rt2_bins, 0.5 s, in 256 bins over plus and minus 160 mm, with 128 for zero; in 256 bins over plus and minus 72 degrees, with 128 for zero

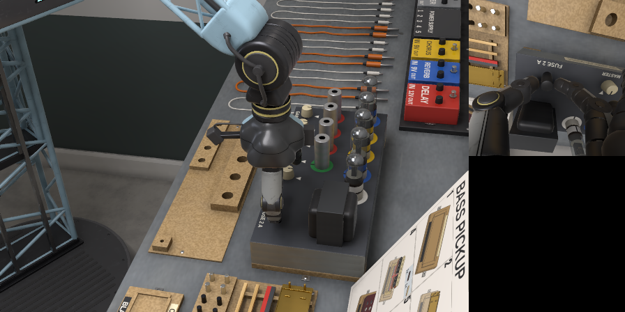R 846 141 93, 0 0 -100, -66 76 0, 23, tips 0 -25 176, 30 115 165, 0 21 178, -30 114 165. Camera 1507 -495 867, -62 52 -59, 68 73 -7

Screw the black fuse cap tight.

0 128 129 128 128 128 215 230 128 132 128 128 136 121 128 125 128 128 136 121
